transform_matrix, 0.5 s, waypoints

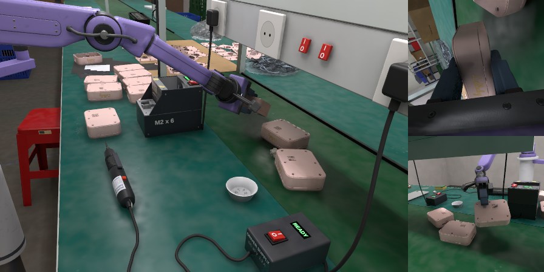R 565 486 106, 24 84 -49, -16 -47 -87, 42. Camera 755 -351 441, -32 82 -47, 92 39 4
matrix: 0.958 -0.155 0.239 0.565 -0.285 -0.470 0.835 0.486 -0.017 -0.869 -0.495 0.106; gripper: 0.042

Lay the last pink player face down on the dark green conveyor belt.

matrix: 0.972 -0.102 0.211 0.556 -0.235 -0.423 0.875 0.518 0.000 -0.900 -0.435 0.055; gripper: 0.038
